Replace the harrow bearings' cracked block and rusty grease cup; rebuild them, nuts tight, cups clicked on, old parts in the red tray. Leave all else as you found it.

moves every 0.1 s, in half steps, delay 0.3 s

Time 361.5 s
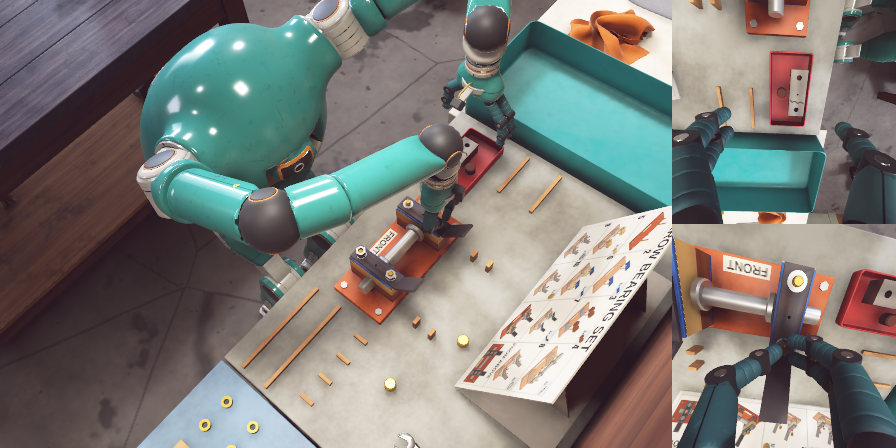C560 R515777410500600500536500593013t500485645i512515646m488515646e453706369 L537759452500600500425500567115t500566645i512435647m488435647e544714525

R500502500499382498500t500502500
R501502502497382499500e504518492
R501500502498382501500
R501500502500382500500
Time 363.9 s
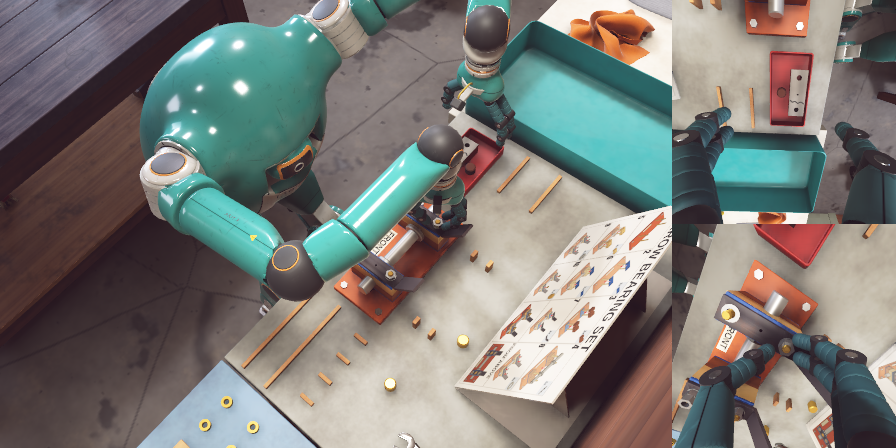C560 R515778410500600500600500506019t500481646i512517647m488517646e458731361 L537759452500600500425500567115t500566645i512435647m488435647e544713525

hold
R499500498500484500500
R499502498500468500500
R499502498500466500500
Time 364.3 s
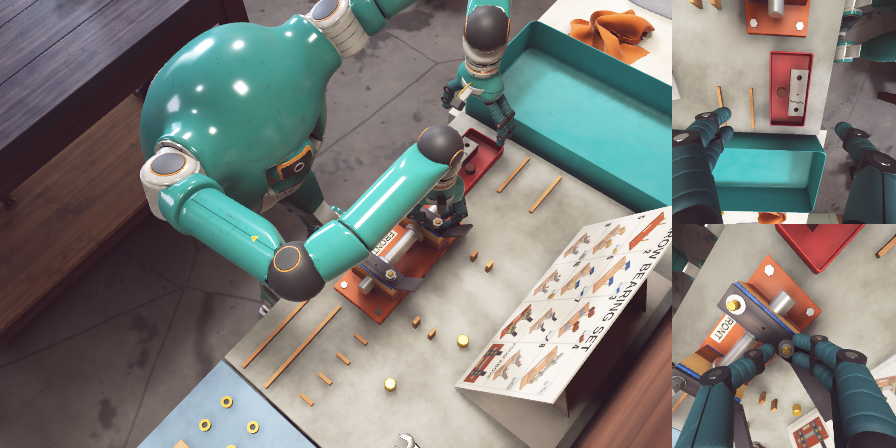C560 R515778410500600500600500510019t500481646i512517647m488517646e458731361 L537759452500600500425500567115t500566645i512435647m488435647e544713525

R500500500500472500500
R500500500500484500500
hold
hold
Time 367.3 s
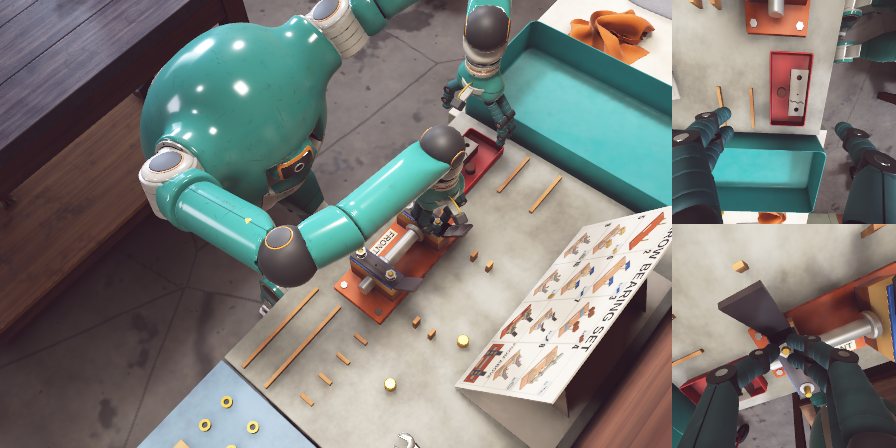C560 R516779410500600500404500472007t500487645i512511646m488511646e456720363 L537759452500600500425500567115t500566645i512435647m488435647e544714525

R499498498501604502500
R498498501500566500500
R498498501500524500500
hold
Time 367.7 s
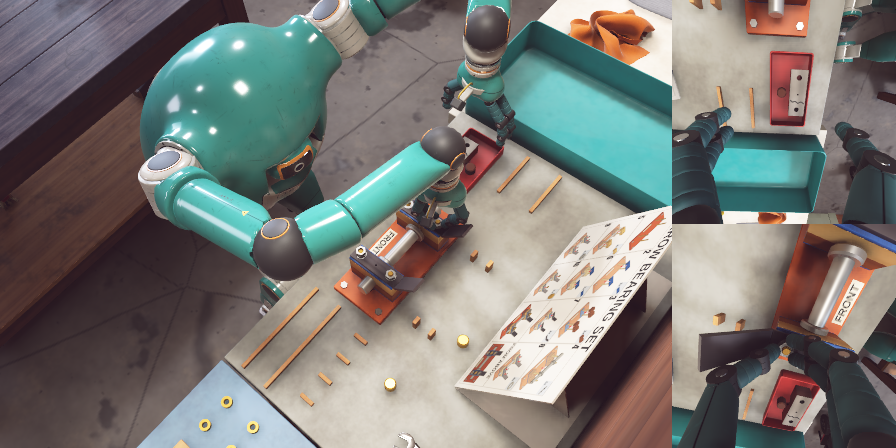C560 R516779409500600500413500550007t500488645i512511646m488512646e455716364 L537759452500600500425500567115t500566645i512435647m488435647e544714525

hold
R498498501500544500500t500515493i500489495m500488495
R498500501500588500500t500518491i500487494m500486493
R501500502501606502500m500485493e496474512
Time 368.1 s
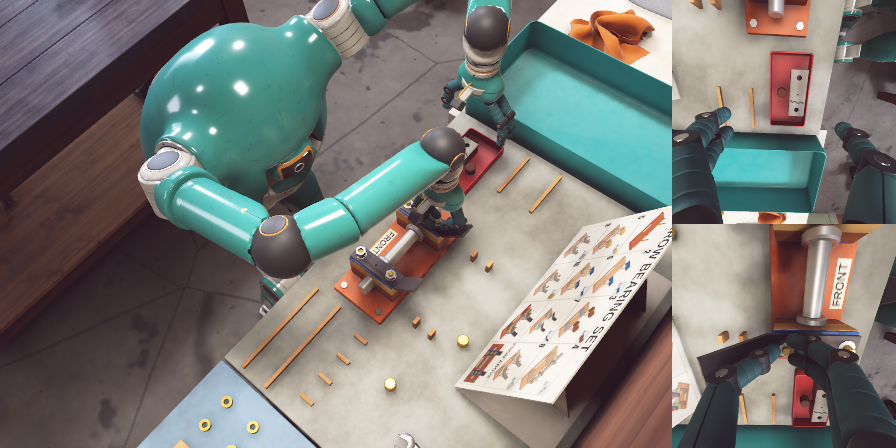C560 R516779409500600500419500559006t500488645i512510646m488512646e455716364 L537759452500600500425500567115t500566645i512435646m488435647e544714525

R501500502501602502500m500484493
R501500504500562500500m500482492
R503504501500522500500t500511495i500494497m500487495
R504506501
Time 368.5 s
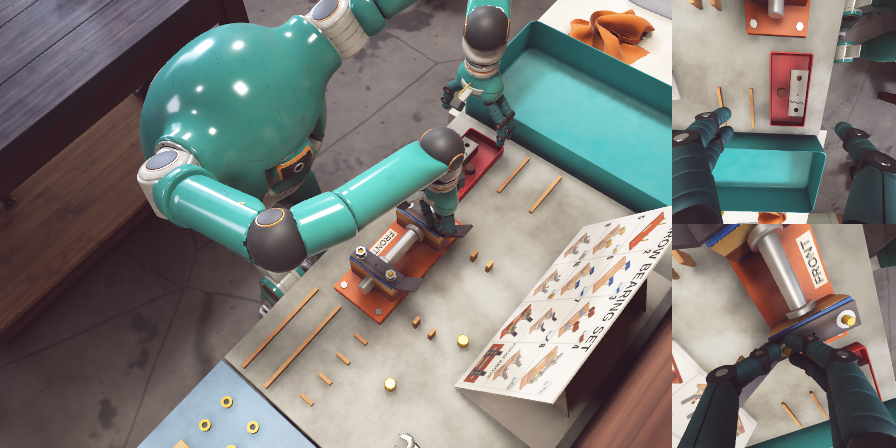C560 R515778409499600500476500597000t500493642i512505644m488511646e454711366 L536759452500600500425500567115t500566645i512435647m488435647e544714525

Rt500512494i500494497m500487495
hold
Rt500507497i500498499m500491497
Rt500496500i500507501m500500499
Rt500489503i500513503m500506501
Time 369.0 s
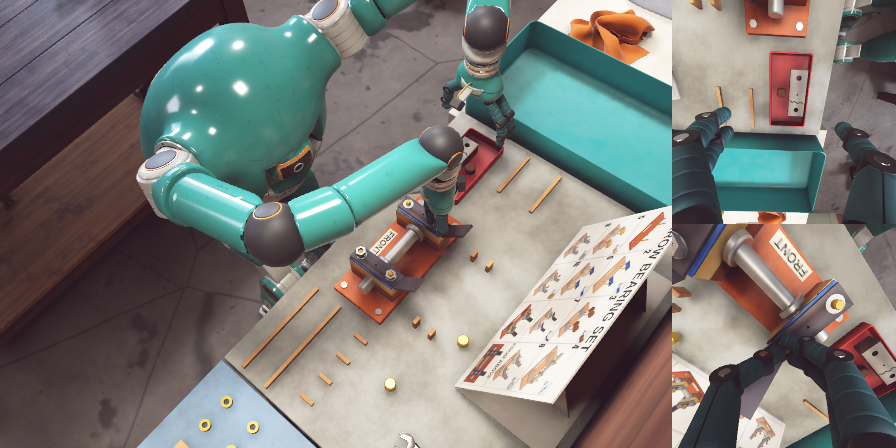C560 R515778409500600499486501599000t500493642i512504644m488511646e453710367 L536759452500600500425500567115t500566645i512435646m488435647e544714525

Rt500487503i500515503m500508501
R504504501t500486504i500517504m500508501
Rt500489503i500514503m500505501
Rt500496501i500503501m500501500
Rt500499500i500498500
hold
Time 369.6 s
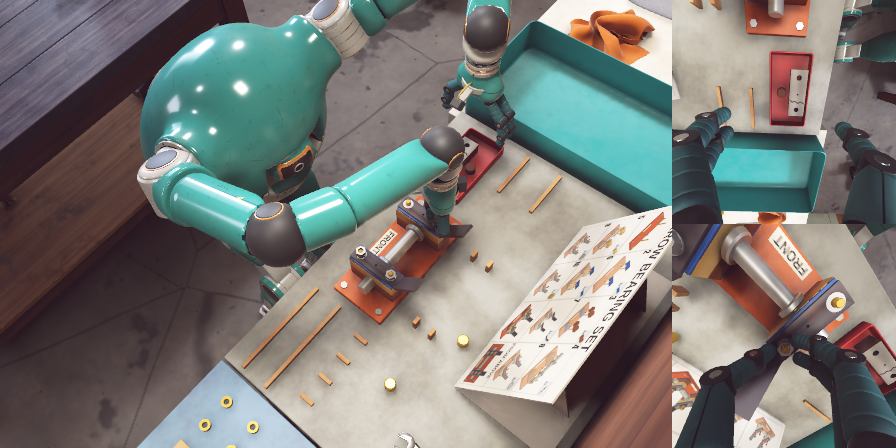C560 R515779409499600500486500599022t500481645i512520647m488519647e454710367 L537759452500600500425500567115t500566645i512435647m488435647e544714525

R502500499
R500492500t500500501
R499484503t500500501
R499478503t500501500
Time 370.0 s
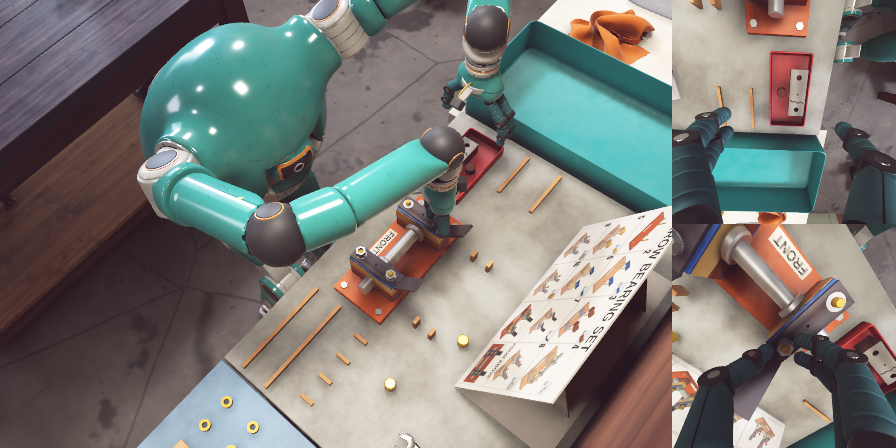C560 R515778409499600500486500599021t500481645i512518647m488518647e454710367 L537759452500600500425500567115t500566645i512435647m488435647e544714525

R498478501
R500486500
hold
R500500500
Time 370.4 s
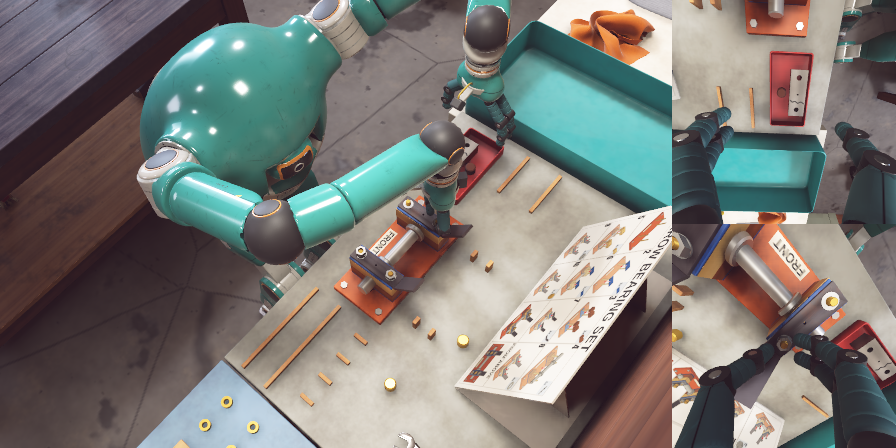C560 R515774410500600500486500599021t500481646i512518647m488518647e453709367 L537759452500600500425500567115t500566645i512435647m488435647e544714525

hold
Rt500498500i500501500m500501500
R495492497500488500500
R490486495500472500500t500499500
R480488492499448498500
R473496490499426498500
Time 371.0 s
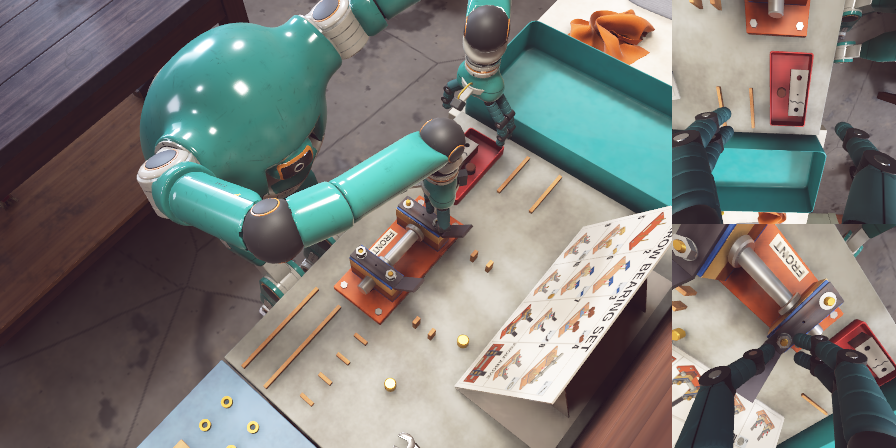C560 R515774410499600500485500599021t500480646i512518647m488519647e453708367 L537759452500600500425500567115t500566645i512435646m488435647e544714525

R468500487500412500500
R468502487500408500500
R468502487500408500500
R468500487500408500500e479510475
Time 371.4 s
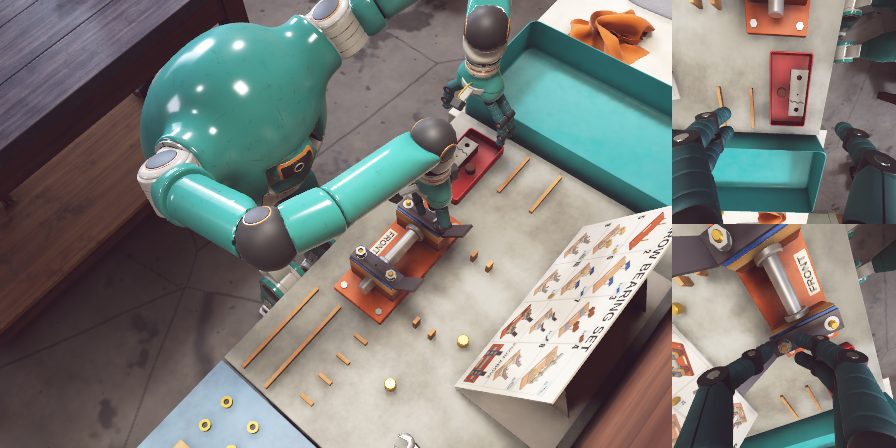C560 R511772408500600500444500583023t500480646i512519647m488519647e449710362 L537759452500600500425500567115t500566645i512435647m488435647e544714525

R466500488500408500500
R466500488500408500500
R468502487500408500500
R468502487500408500500
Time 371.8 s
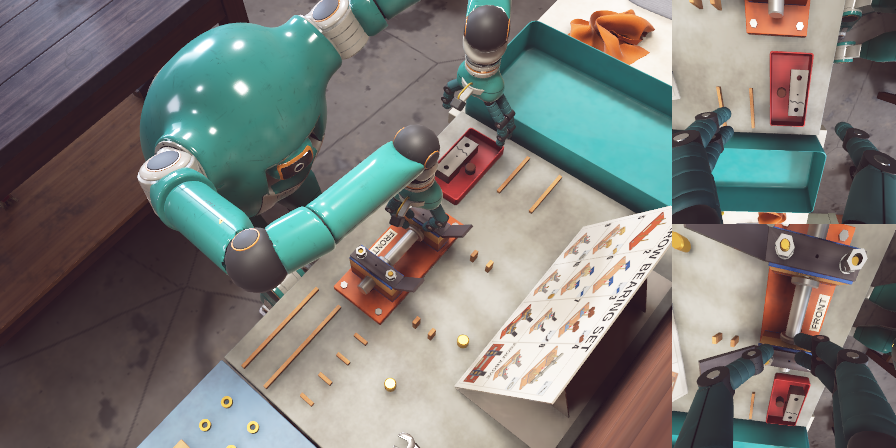C560 R504772405500600500404500528023t500480646i512519647m488519647e444713356 L537759452500600500425500567115t500566645i512435647m488435647e544714525

R468500487500408500500
R468500487500408500500e478512480
R468500487499406498500e477510480
R468500487499408498500e476516479
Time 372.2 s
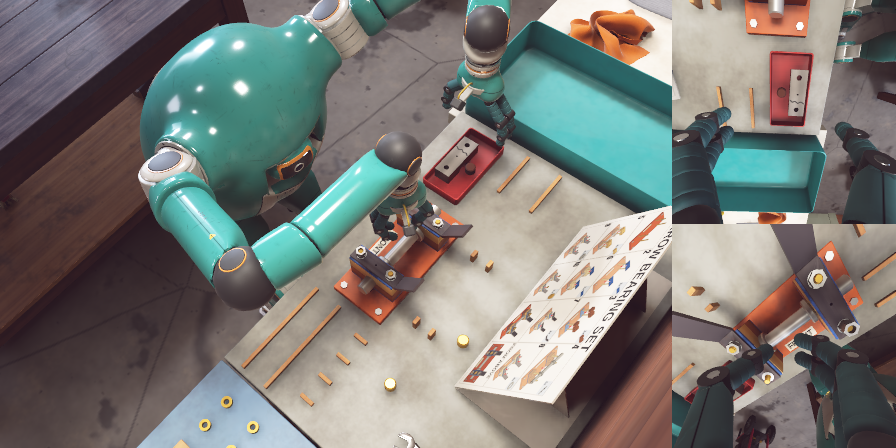C560 R497772402500600500408500461023t500480646i512519647m488519647e440718351 L537759452500600500425500567115t500566645i512435647m488435647e544714525

R468500487500408500500e476518479
R468500487500408500500e477514482
R466500488500408500500
R466502488500408500500
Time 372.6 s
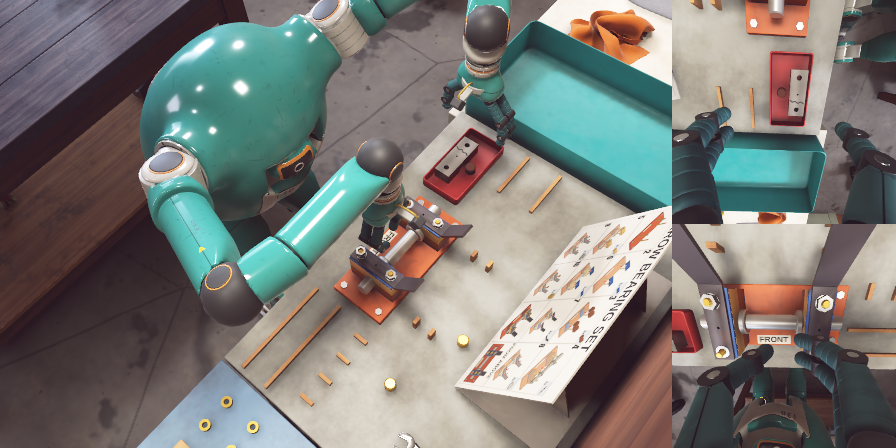C560 R490772400500600500454500411023t500480646i512519647m488519647e435721346 L537759452500600500425500567115t500566645i512435646m488435647e544714525

R470500487500414500500
R473500488500422500500
R480502492500440500500
R485504494500458500500e491502497
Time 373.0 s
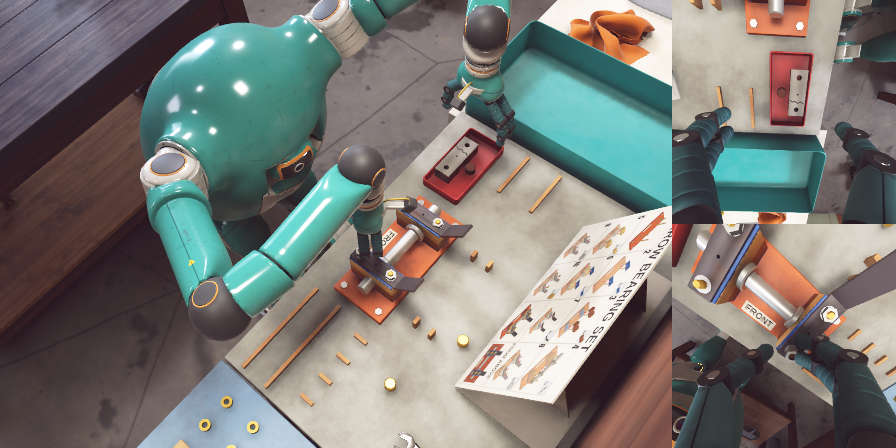C560 R483772397500600500521500402023t500480646i512519647m488519647e430724343 L537759452500600500425500567115t500566645i512435646m488435647e544714525

R493502498501480502500
R497500499501494502500
R500500500
hold
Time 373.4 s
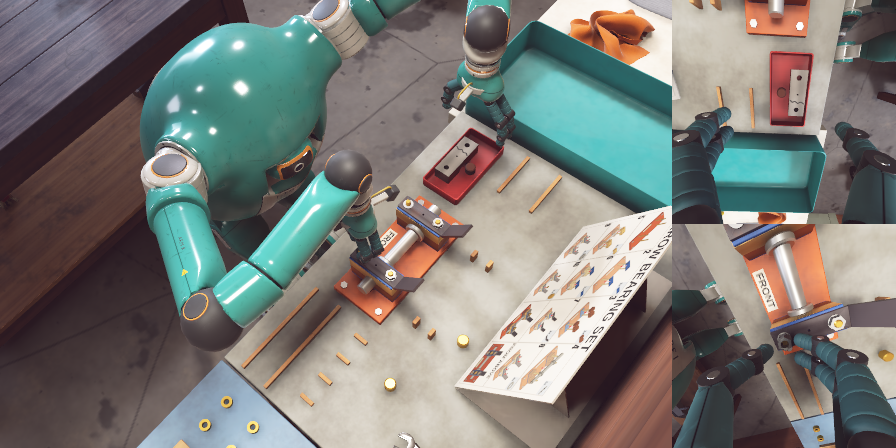C560 R479772395500600500557500418023t500480646i512519647m488519647e427726341 L537759452500600500425500567115t500566645i512435647m488435647e544714525

R500502500
R503512501
R503522501
R503524501
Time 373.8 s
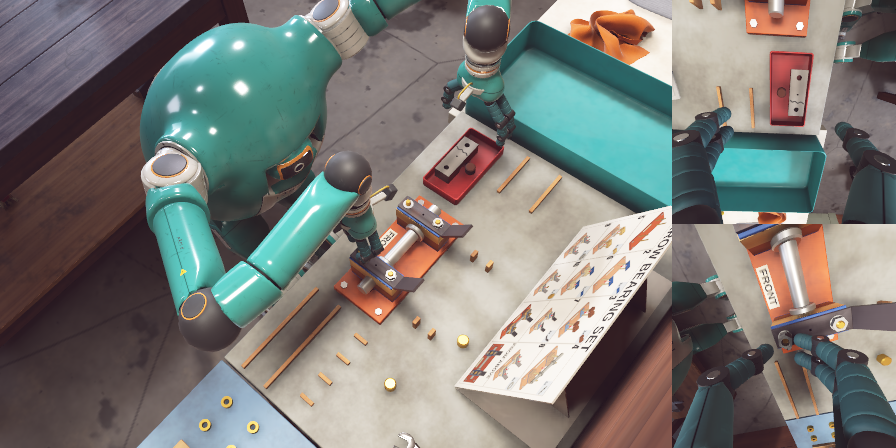C560 R479772395499600500558500419023t500480646i512519647m488519647e427726341 L537759452500600500425500567115t500566645i512435647m488435647e544714525

R500520500
R500512500
hold
hold
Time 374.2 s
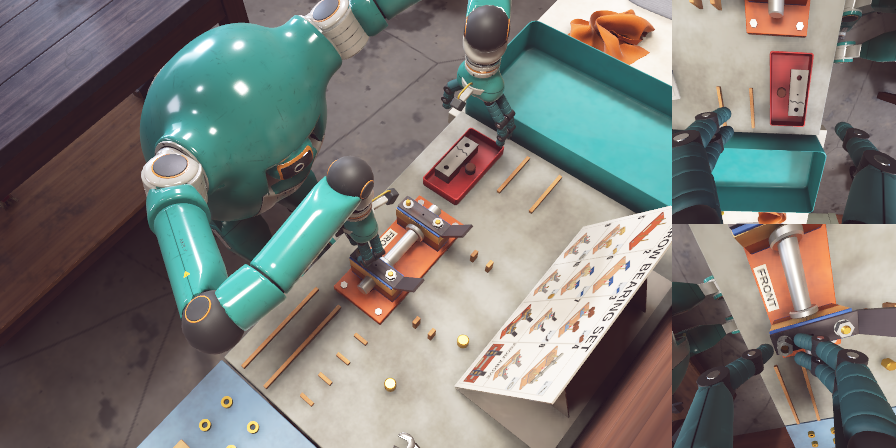C560 R479777395499600500558500419023t500480646i512519647m488519647e428728341 L537759452500600500425500567115t500566645i512435646m488435647e544714525

Rt500504500i500495500m500496500
Rt500505500i500494500m500495500
Rt500505500m500495500
Rt500505500i500494500m500495500
Rt500505500i500494500m500495500
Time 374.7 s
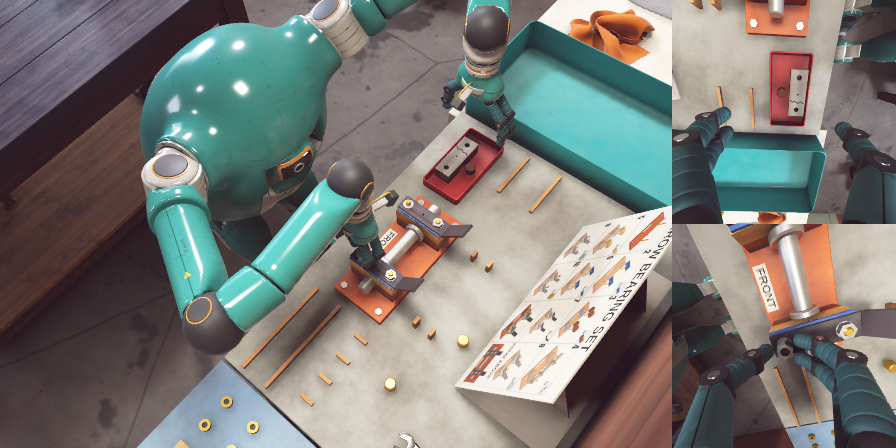C560 R479777395499600500558500419017t500482646i512516647m488517647e428729341 L537759452500600500425500567115t500566645i512435646m488435647e544714525

Rt500501500i500494500m500494500
Ri500493499m500500499
Rt500503499i500497499m500498499
Rt500508497i500496498m500496498
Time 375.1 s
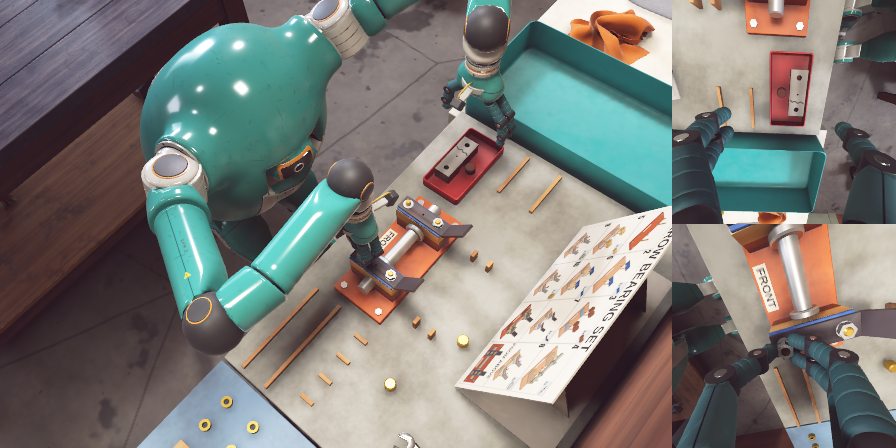C560 R479777395499600500558500419010t500486646i512511648m488513647e428729341 L537759452500600500425500567115t500566645i512435646m488435647e544714525

Rt500512496i500494497m500493498
Rt500510496
R500496500
R500488500500498500500
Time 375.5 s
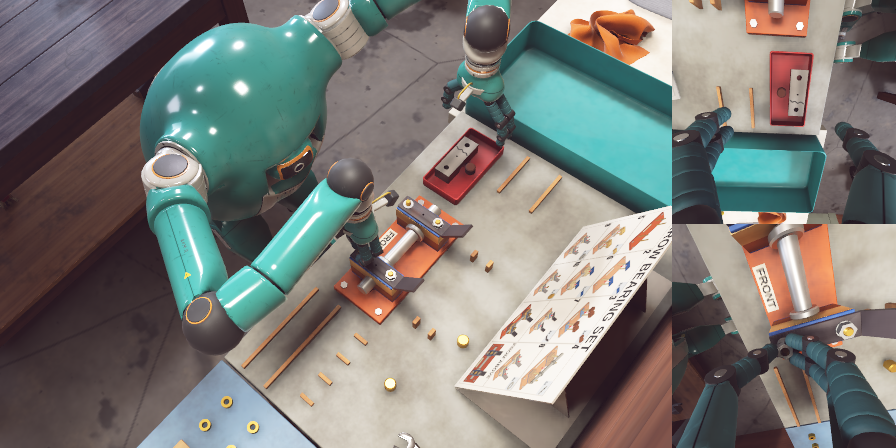C560 R479777395499600500558500419008t500486646i512510647m488513647e428729341 L537759452500600500425500567115t500566645i512435647m488435647e544714525

R504476505499492498500i500493497m500493497
R510470511499480498500m500492497
R523478526500454500500t500509496
R534492539500432500500
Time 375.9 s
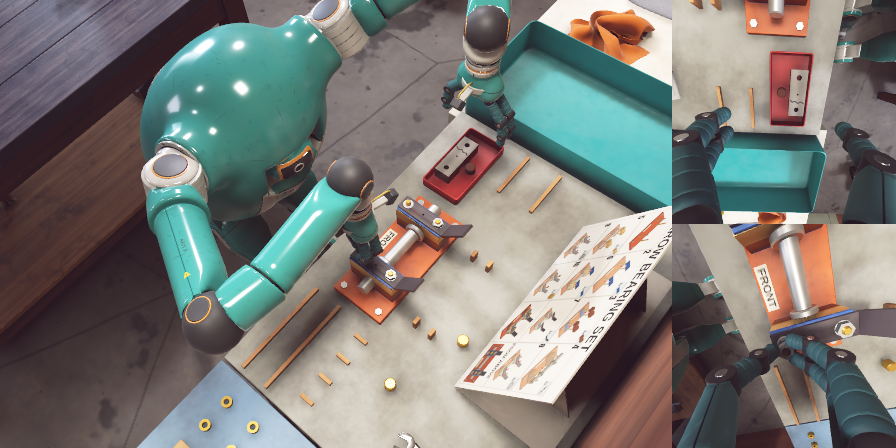C560 R479774396500600500560500420007t500487645i512510647m488512647e428727341 L537759452500600500425500567115t500566645i512435646m488435647e544714525

R539500546500420500500e558510529
R541502545500418500500t500510496i500492496m500492497e558506535
R541500547499416498500t500511496i500491496m500491497e556506536
R539500548501416497500e551500538
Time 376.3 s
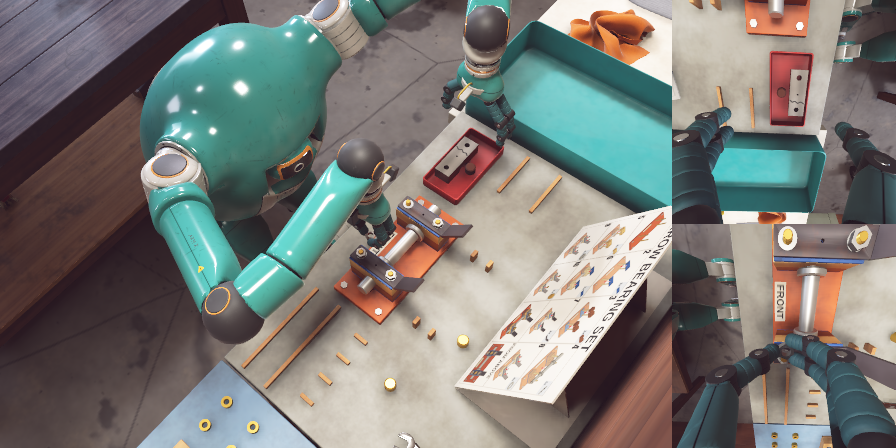C560 R486772403500600500589500454007t500487645i512510647m488512647e438728346 L537759452500600500425500567115t500566645i512435646m488435647e544714525

R541498547501416497500e541486541
R541500545501416497500m500491496e544490542
R535502543500424500500t500511495
R531502536500436500500
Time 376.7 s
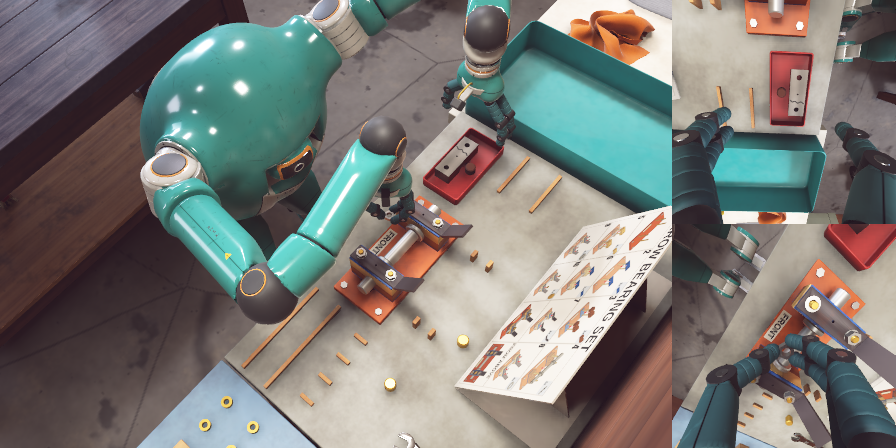C560 R495772413500600500599500515006t500487646i512509647m488512647e449727354 L537759452500600500425500567115t500566645i512435646m488435647e544714525

R520514523501458497500
R510520511501478497500
R503514503
R501504502500498500500
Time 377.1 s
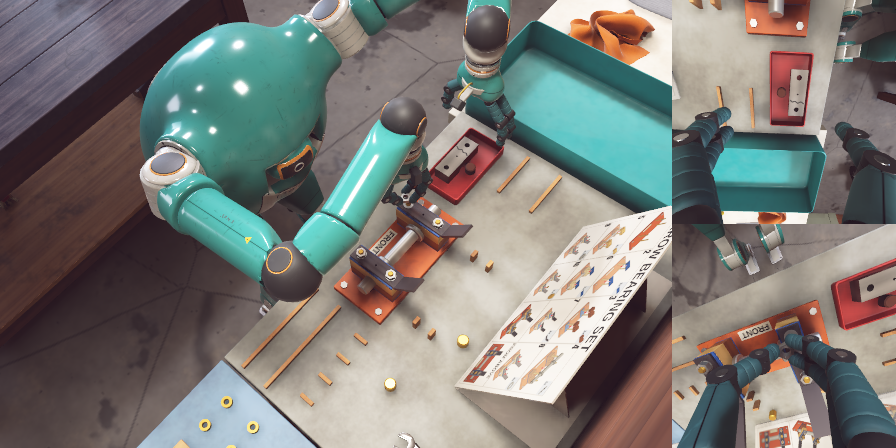C560 R501773421500600500582500558006t500488645i512509647m488512647e457729361 L537759452500600500425500567115t500566645i512435647m488435647e544713525

hold
hold
R497506499
R497512499
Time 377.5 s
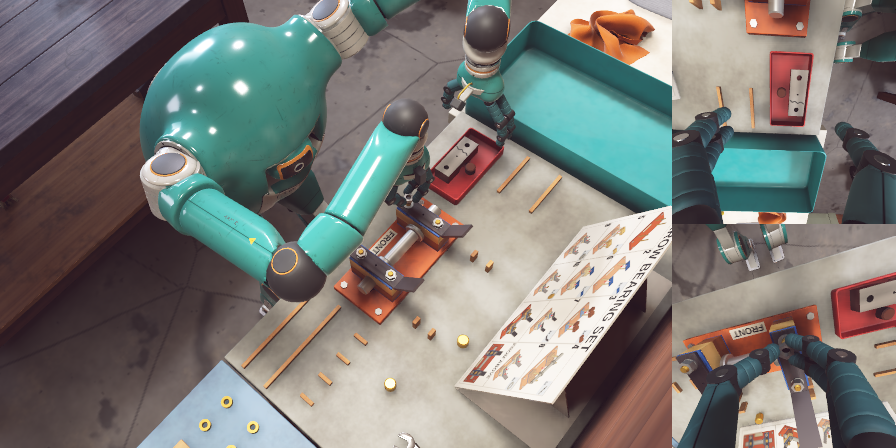C560 R502775421500600500579500561006t500488645i512509647m488512647e458731361 L537759452500600500425500567115t500566645i512435647m488435647e544713525

R497516499
R500514500
hold
R500502500
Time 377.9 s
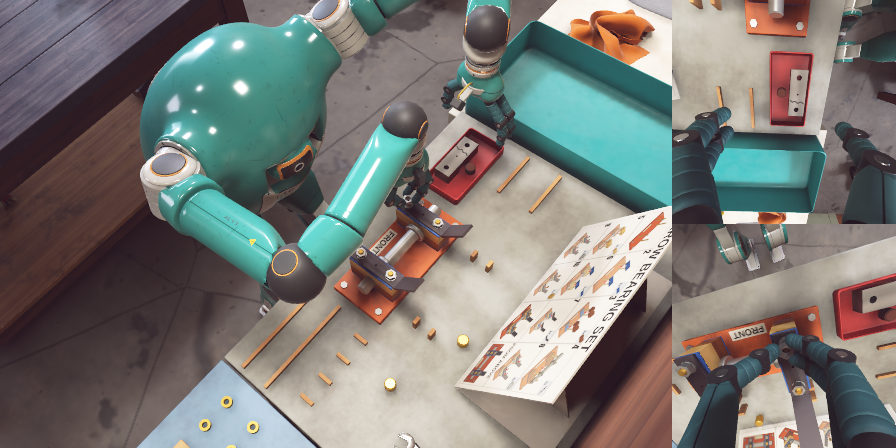C560 R501777421500600500579500561006t500488645i512509647m488512647e457732361 L537759452500600500425500567115t500566645i512435646m488435647e544713525

hold
hold
R500502500500544500500
R499502503498590501500
R501500502499608503500e496478501
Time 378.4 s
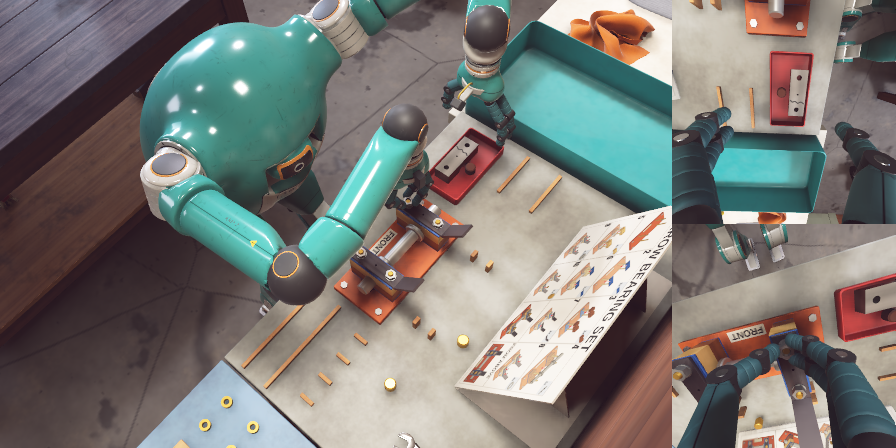C560 R501778421500600500579500561006t500488645i512509647m488512646e457732361 L537759452500600500425500567115t500566645i512435646m488435647e544713525

R501500502501608502500
R501500502500608500500
R501500502500608500500
R502500499500608500500
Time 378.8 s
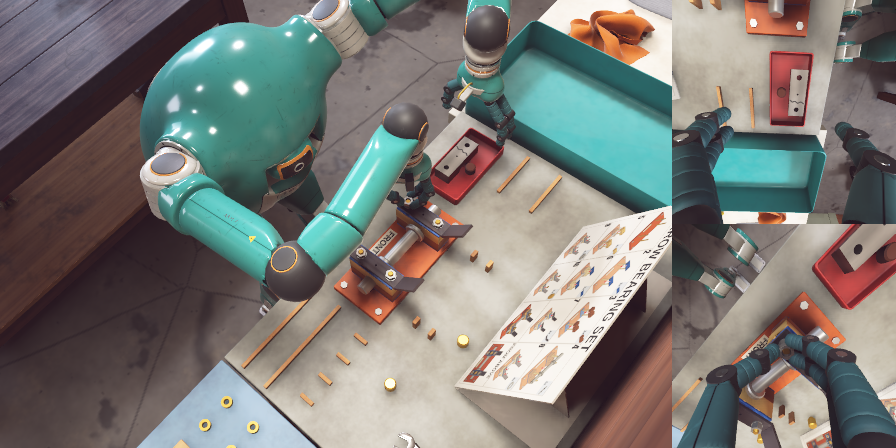C560 R501778422500600500600500493006t500488645i512509647m488512646e457729361 L537759452500600500425500567115t500566645i512435646m488435647e544714525

R502500499501606502500
R502500499501608502500e495476504
R502500499500608500500
R502500499498608501500
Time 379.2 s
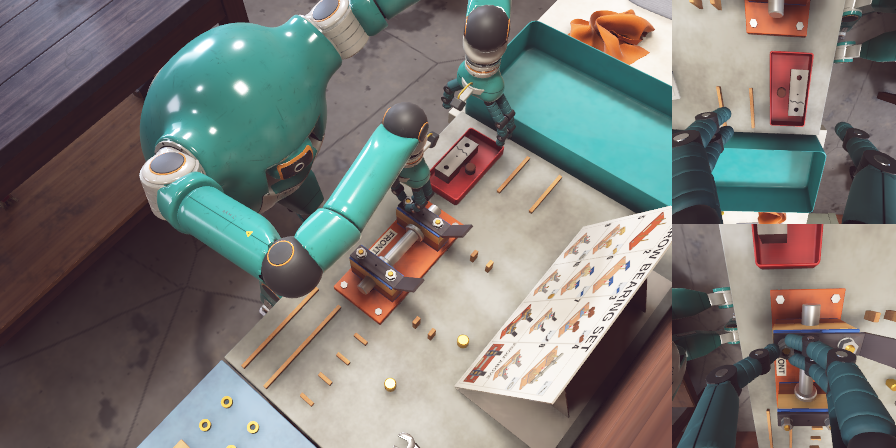C560 R502778422500600500565500424006t500488645i512509647m488512646e456726361 L537759452500600500425500567115t500566645i512435646m488435647e544714525

R502500499501608502500
R502500499501608502500
R501500497500606500500e493474504
R501500497500608500500
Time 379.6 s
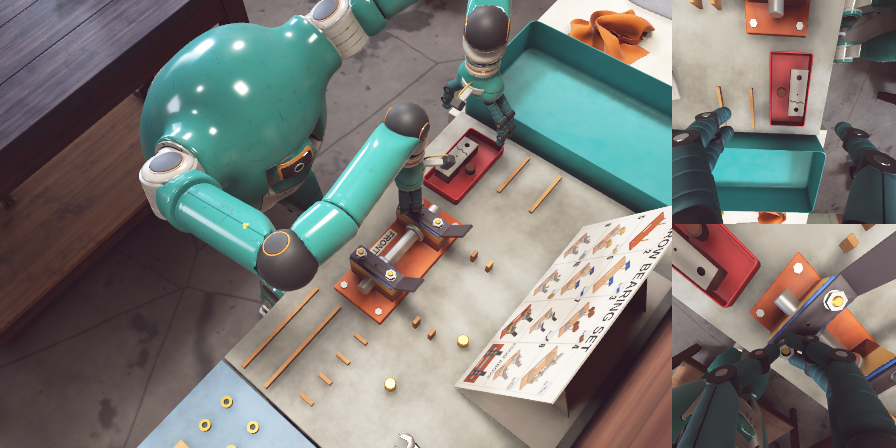C560 R502778422500600500489500401006t500487645i512509647m488512646e455721362 L537759452500600500425500567115t500566645i512435646m488435647e544714525

R501500497500608500500
R501498497501608502500
R501498497501608502500
R499498498501606502500e492472509
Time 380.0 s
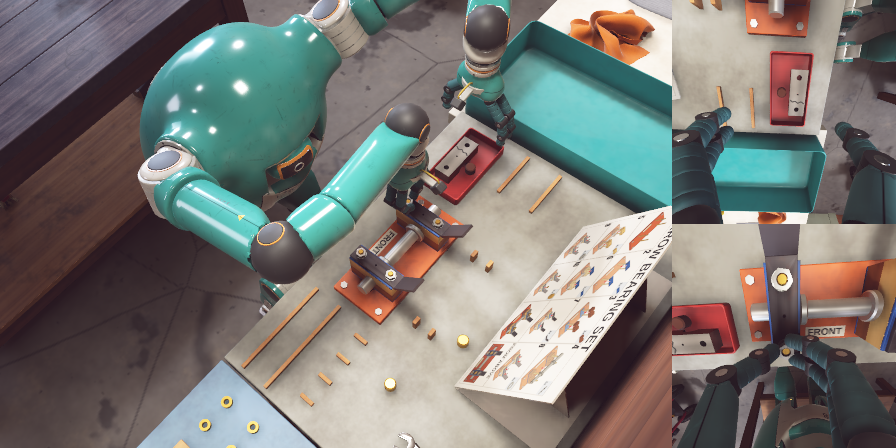C560 R502778422500600500421500438006t500487645i512509647m488512646e454716363 L537759452500600500425500567115t500566645i512435646m488435647e544713525

R499498498500608500500
R499498498500608500500
R500498500501608502500
R500498500501608502500
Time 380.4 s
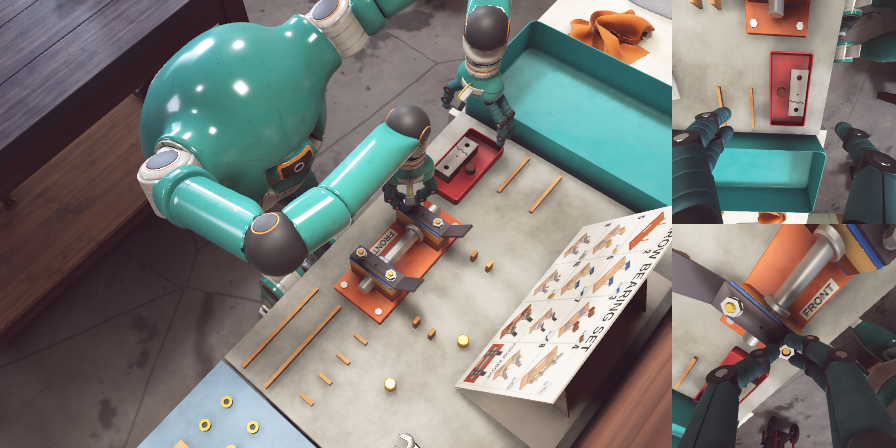C560 R502778421500600500401500514006t500487645i512509647m488512646e452711364 L537759452500600500425500567115t500566645i512435646m488435647e544713525

R500498500500608500500e490468514
R500498500500608500500
R501496502501608502500
R501496502503608501500
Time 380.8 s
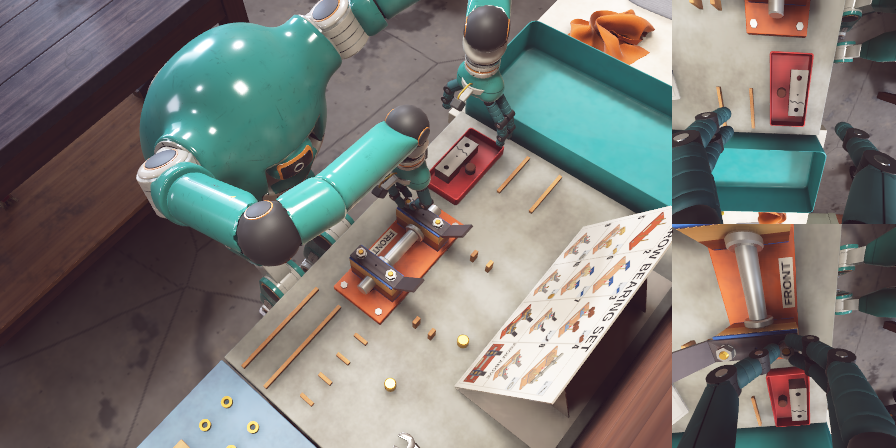C560 R502778421500600500442500581006t500487645i512509647m488512646e451706367 L537759452500600500425500567115t500566645i512435646m488435647e544713525

R501496502502600499500
R501496502500562500500
R503498501500522500500
hold
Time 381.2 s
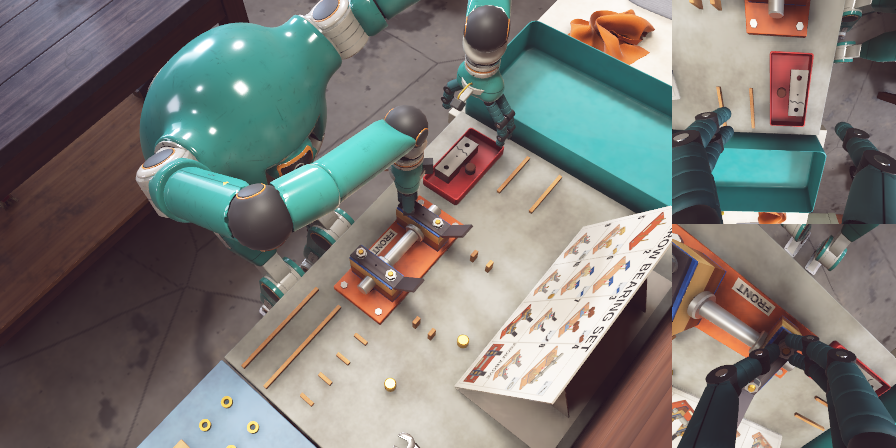C560 R501778421500600500517500599006t500487645i512509647m488512646e449700370 L536759452500600500425500567115t500566645i512435647m488435647e544714525

R503496501
Rt500508497i500494498m500494498
R503494503500498500500t500503499i500498499m500498499
R503492503500496500500t500499500i500501500m500501500
R501488504500488500500t500498500i500502500m500502500
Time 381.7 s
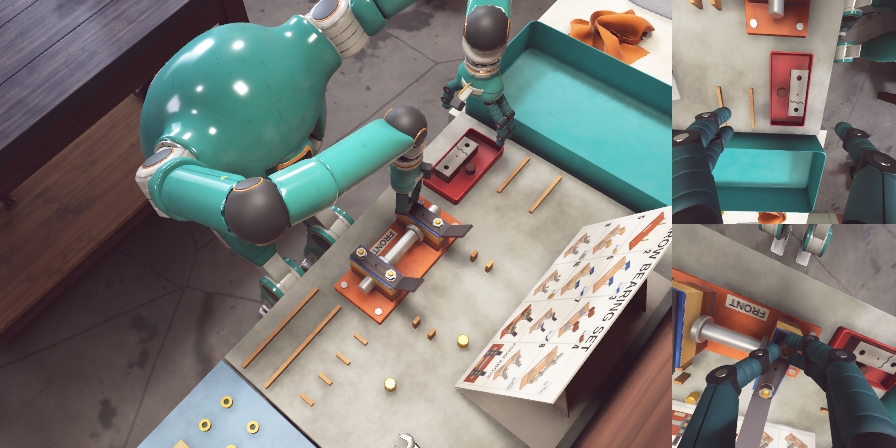C560 R501779421500600500526500596006t500487645i512509647m488512646e449699370 L536759452500600500425500567115t500566645i512435647m488435647e544714525

R501486504499474498500t500498499i500503500m500504500
R503492501499438498500t500497499i500504500m500505500e502510493
R499498498500402500500t500496500i500507500e506522485
R499500498500386500500t500497500
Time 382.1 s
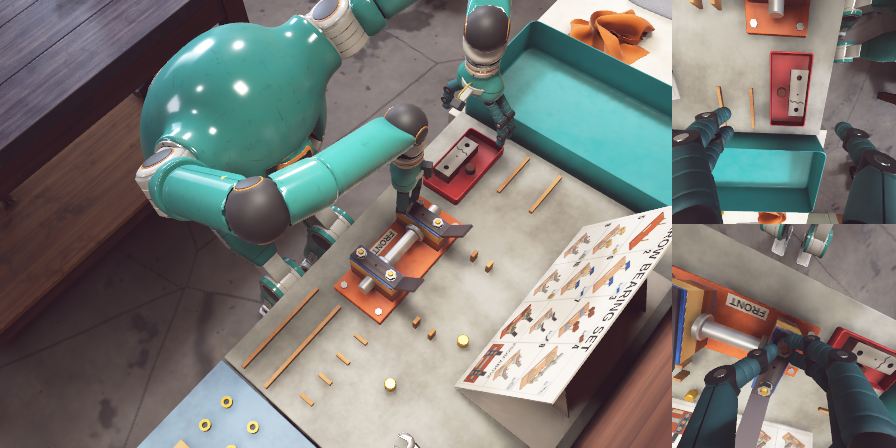C560 R501777421500600500521500598011t500484646i512511647m488513646e449699370 L537759452500600500425500567115t500566645i512435647m488435647e544714525

R502500499499382498500t500499500
R500502500499382498500
R501502502499382498500
R501502502499382498500e510526492
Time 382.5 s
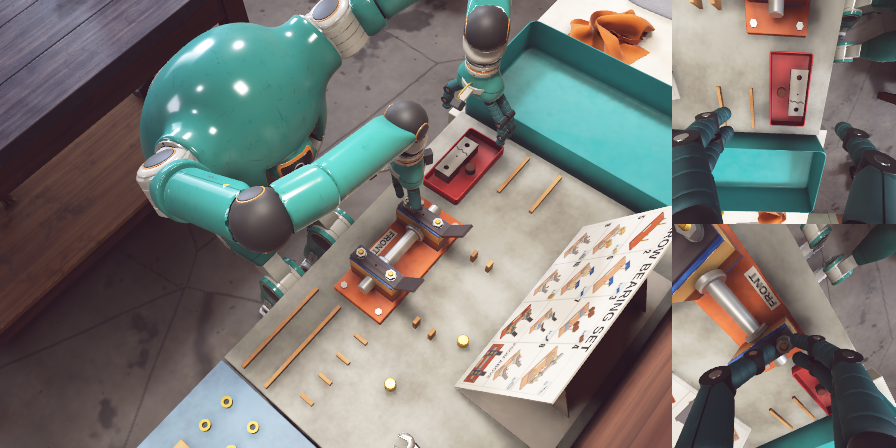C560 R502776421500600500452500588019t500481645i512517647m488517646e450705367 L537759452500600500425500567115t500566645i512435646m488435647e544714525

R501500502499382498500
R498500501499382498500
R498502501497382499500
R498502501499382498500e510522499
